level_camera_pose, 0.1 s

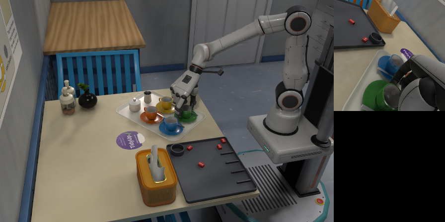R 114 867 1253, 0 100 0, -67 0 -74, 39, tips 21 25 170, 21 107 171, 9 63 92, -15 61 80, -32 59 73. Base. Camera 1655, 2 57 82, 100 -3 0
R528717563500600500433500426039t500500500i500500500m500500500r500500500l500500500 B500500500

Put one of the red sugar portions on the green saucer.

R528717563500600500433500426040t500498501i500502501m500498511r500498506l501498505
